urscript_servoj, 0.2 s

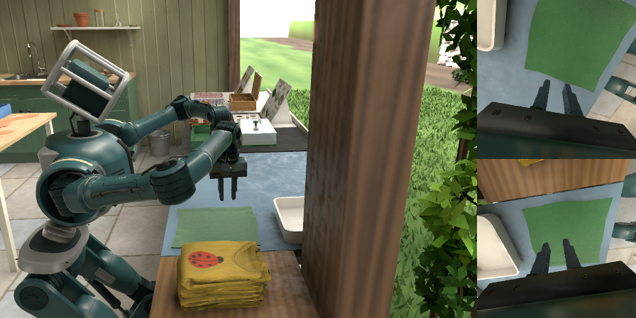R joints 106 29 -90 94 -72 92 -28, 455 -76 950, -1 10 -100, -100 -9 0, 26. L joints 110 33 -94 100 107 -91 -17, 445 104 950, 3 -5 -100, -99 -10 -2, 26. Torso joints 264. Base. Camera 403 -1181 1454, 7 94 -33, 100 -8 -1
servoj([1.8491, 0.5026, -1.5682, 1.6446, -1.2647, 1.6026, -0.4970]) # right
rq_move(195) # right
servoj([1.9189, 0.5807, -1.6366, 1.7489, 1.8727, -1.5842, -0.3039]) # left
rq_move(195) # left
set_torso([0.264])
set_base([0.000, 0.000, 0.0000])

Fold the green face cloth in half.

servoj([1.8573, 0.5667, -1.5747, 1.7980, -1.2719, 1.5825, -0.3965]) # right
servoj([1.9282, 0.6278, -1.6436, 1.8743, 1.8707, -1.5685, -0.2483]) # left
